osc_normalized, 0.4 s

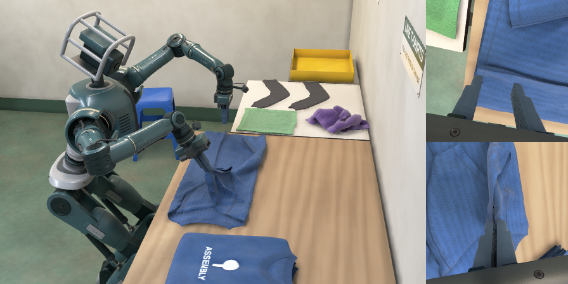R 471 -284 927, 52 -3 -85, 85 -9 53, 3. L 494 200 895, 0 -1 -100, -9 -100 1, 40. Base. Camera 662 -1841 1836, -10 88 -46, 100 10 -2

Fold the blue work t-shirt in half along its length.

[-0.121, 0.006, -0.174, -0.002, -0.019, 0.001, 0.99, 0.000, 0.000, 0.000, 0.000, 0.000, 0.000, 0.28, 0.000, 0.000, 0.000]
